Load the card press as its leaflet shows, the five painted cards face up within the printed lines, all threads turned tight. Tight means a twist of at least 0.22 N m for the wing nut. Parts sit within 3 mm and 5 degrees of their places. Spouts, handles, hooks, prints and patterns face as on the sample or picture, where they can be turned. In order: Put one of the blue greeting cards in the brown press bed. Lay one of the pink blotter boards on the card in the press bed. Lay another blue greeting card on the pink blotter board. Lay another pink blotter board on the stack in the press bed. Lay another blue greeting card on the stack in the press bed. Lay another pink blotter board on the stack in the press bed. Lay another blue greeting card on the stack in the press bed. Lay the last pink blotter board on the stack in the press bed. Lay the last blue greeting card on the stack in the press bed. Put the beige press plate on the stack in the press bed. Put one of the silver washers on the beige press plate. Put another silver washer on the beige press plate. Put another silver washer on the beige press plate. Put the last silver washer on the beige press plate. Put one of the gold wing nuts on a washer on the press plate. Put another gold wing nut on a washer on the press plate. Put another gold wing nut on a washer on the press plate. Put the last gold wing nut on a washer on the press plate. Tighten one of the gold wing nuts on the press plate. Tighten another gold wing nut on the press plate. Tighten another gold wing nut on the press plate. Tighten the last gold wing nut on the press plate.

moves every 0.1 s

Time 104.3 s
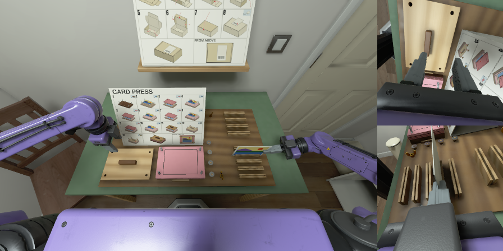C558 R588659316409542500499499600000e632584251 L425636314500600500500500600044e367572254 E500557

R497469497498500500500 L502509493
R487466496493501499500 L502512491
R475470496486501498500 L502513491
R458477497478503497500 L502514492
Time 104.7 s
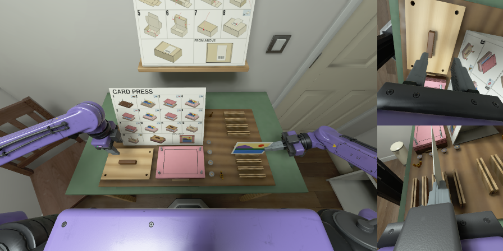C558 R583649316410544497501509600000e634579248 L426640312500600500500500600045e367573254 E500557

R444486497471504496500 L503514493
R435491497467505495500 L503515493
R432492496466506494500 L502515492
R432492496466507492500 L502515491
